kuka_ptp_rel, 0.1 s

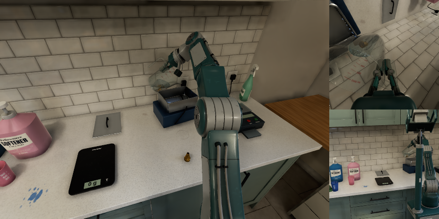R joints 15 37 43 44 78 -13, 693 -42 1244, 49 57 -66, -12 79 60, 3. Base. Camera 27 131 1499, 78 -21 -59, -26 -96 0

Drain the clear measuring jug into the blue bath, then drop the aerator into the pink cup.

PTP_REL {A1 -0.17, A2 0.80, A3 -1.34, A4 -0.01, A5 0.19, A6 0.50}
GRIP(0.0)
